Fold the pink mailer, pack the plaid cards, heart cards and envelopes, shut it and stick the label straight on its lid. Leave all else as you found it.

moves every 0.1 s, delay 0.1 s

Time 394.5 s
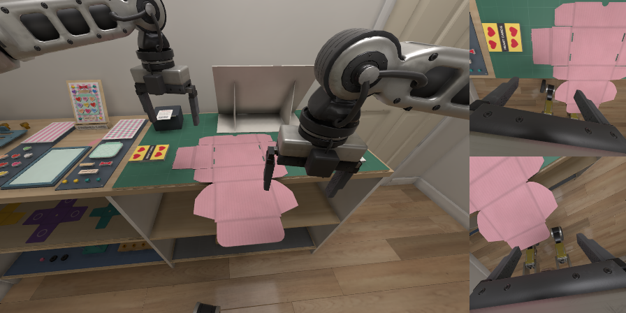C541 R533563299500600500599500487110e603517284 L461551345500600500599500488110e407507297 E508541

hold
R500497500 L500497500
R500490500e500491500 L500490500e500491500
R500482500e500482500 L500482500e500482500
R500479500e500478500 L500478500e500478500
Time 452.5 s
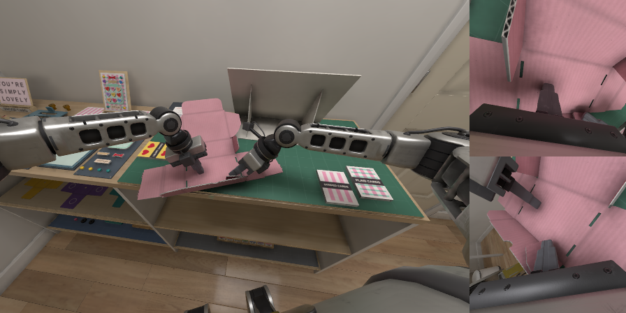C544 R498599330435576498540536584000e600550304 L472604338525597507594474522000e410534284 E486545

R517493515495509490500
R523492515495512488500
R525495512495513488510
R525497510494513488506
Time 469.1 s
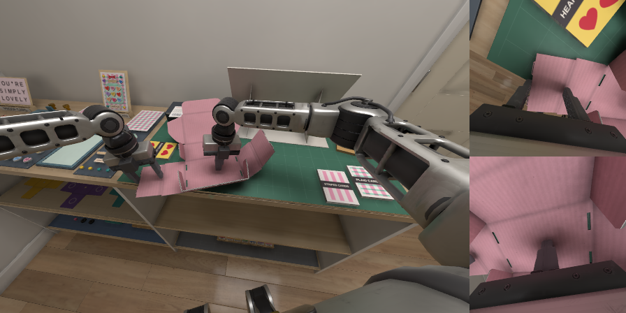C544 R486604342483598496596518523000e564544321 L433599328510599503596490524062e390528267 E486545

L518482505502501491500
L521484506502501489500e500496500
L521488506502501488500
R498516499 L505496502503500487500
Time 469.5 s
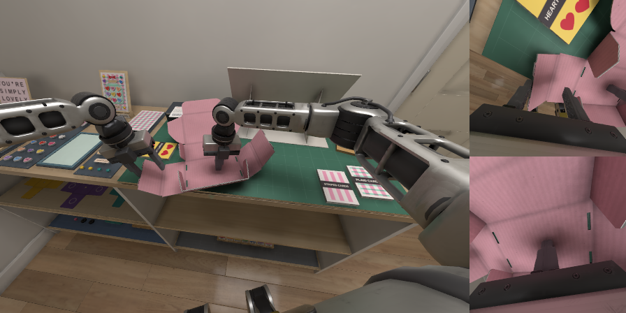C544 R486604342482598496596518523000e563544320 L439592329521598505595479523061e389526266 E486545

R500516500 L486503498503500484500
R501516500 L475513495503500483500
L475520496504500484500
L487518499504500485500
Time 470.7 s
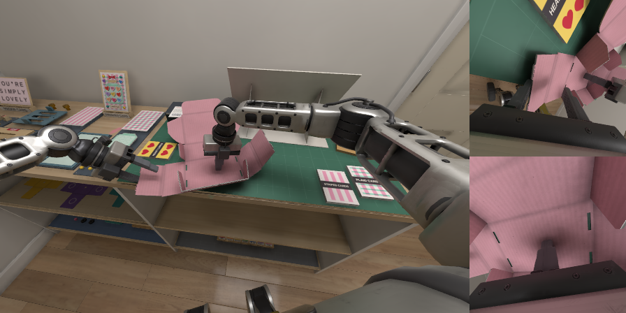C544 R486604342481598496595519523000e564544320 L434598328562576516574436518059e381540252 E486545

L500502502499500500460
L500502502499500500472
hold
hold
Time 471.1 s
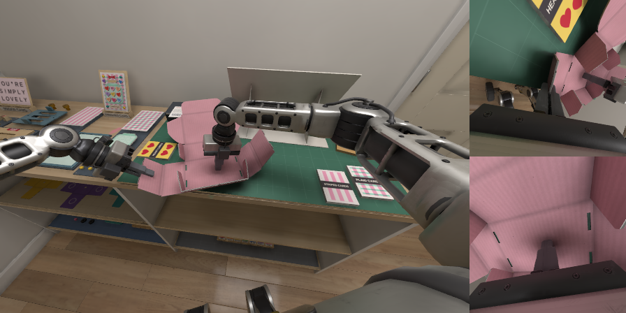C544 R486604341481598496595520523000e564544320 L435597328563576516574435518002e381540252 E486545

L497501501499500502500
L500492501498500508500
L504481502497500514500e503477511
L509476503496501517500e507470518
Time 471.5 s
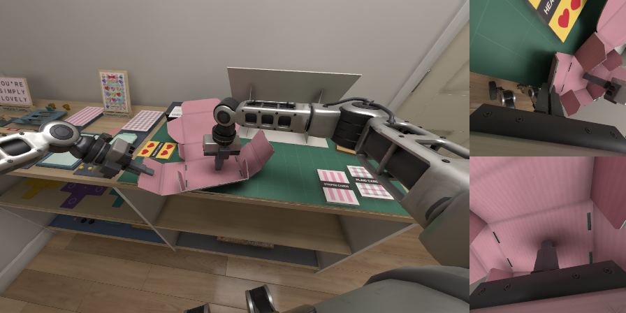C544 R486604341481598496595519523000e564544320 L437594328555582514580443520002e382536254 E486545

Re499504499 L512477504496501517500e511473521
L515479505496501516500
L518480506496501516500
L520482506496501516500
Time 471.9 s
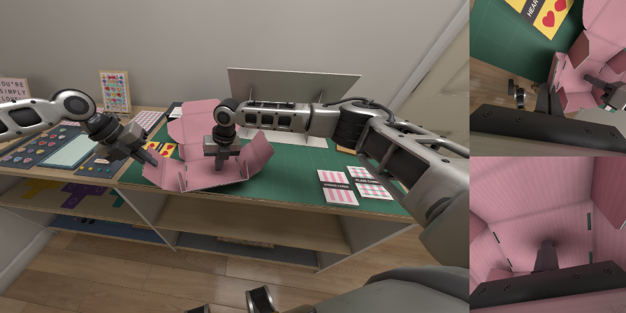C544 R486604341481598496595519523000e564544320 L443585330533594508591466523002e388525264 E486545

L522485507496501515500
L524489507496501515500
L526491507496501515500
L527495507496501515500
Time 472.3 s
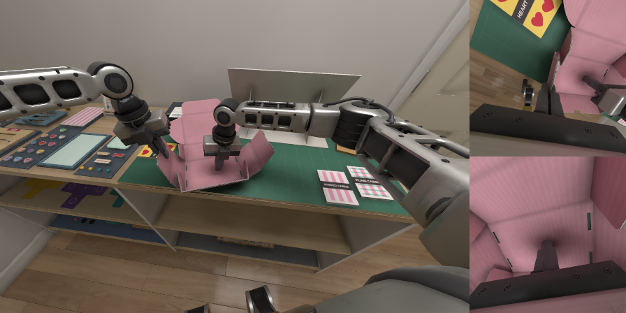C544 R486604341481598496595519523000e564544320 L454579333507600502597493524002e401518277 E486545

L526497507497501514500e540486524
L517499505498501508500
hold
hold
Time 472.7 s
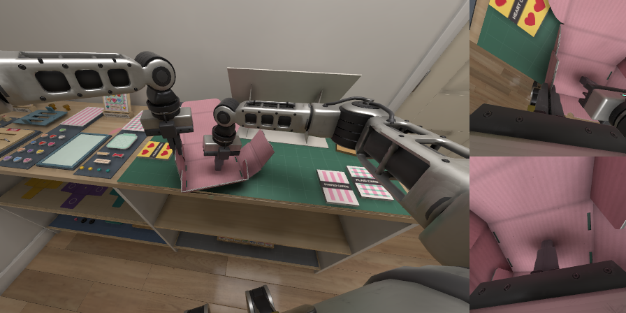C544 R486604341481598496595519523000e564544320 L460578334496600499597504524002e412514284 E486545

hold
hold
L495499500502500494514
L487497498503501488522
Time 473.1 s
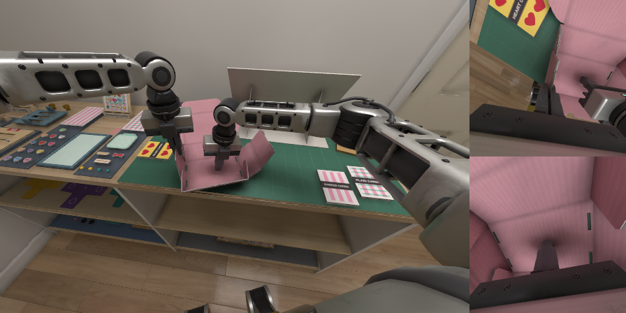C544 R486604341481598496595520523000e564544320 L459578334498600500597502524016e410514282 E486545

L480493497503502485500
L480490497503504486500
L484488498503507490500
L488489499503511494500
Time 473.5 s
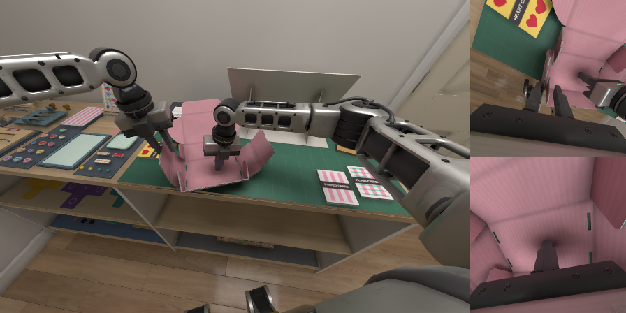C544 R486604342481598496595519523000e564544320 L451573332517598505597482518024e397517273 E486545

L490489500503513497500
L492491500503514498507
L497496504502516500500
L501502507500518502509e508497507
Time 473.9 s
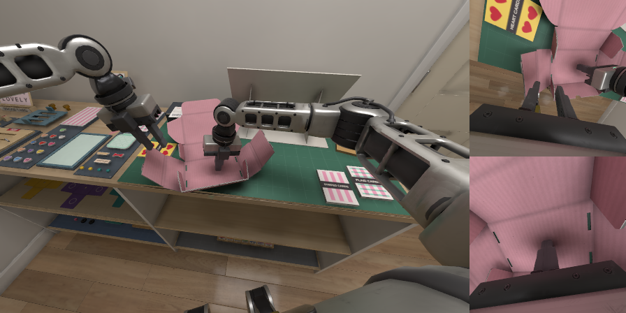C544 R486604342481598496595519523000e564544320 L448569332521598505598479496031e395517271 E486545

L503504509500519503500e512498511
L503504509500519503509
L503505508499519502500
L503505508499519502510
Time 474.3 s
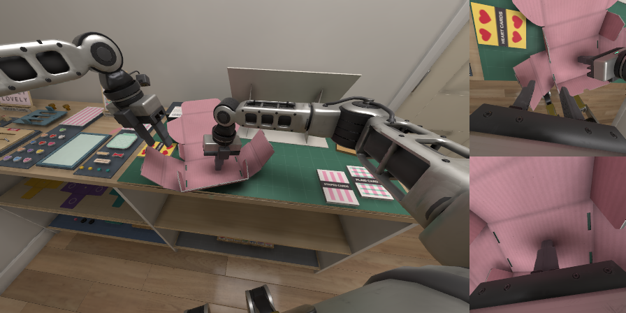C544 R486604341481598496595519523000e564544320 L450570335518598498592483466059e400517275 E486545

L504505508499519502500
L504504509500518502509
L503504509499518501500
L503505509499519501509
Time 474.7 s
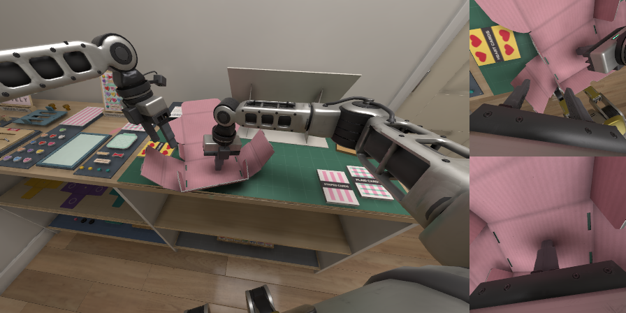C544 R486604342481598496595519523000e564544320 L452572338514599493580484442077e405518280 E486545

L503505509499519501500
L503505508499519501509e515500510
L503505508498519501500e515500508
L503506509498519500509e517502510
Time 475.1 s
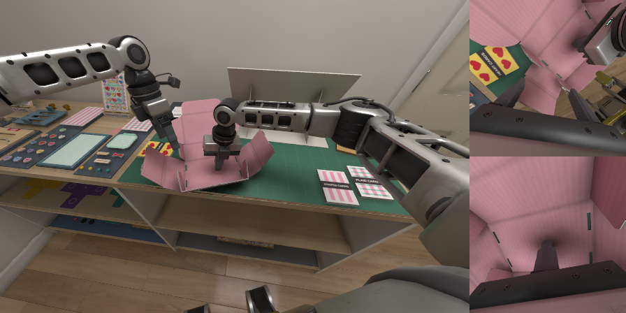C544 R486604342481598496595519523000e564544320 L453573340510599488563484424086e411520284 E486545

L503507509498519500500
L503507508498519500510
L504508509498519499500
L503511509498518499505
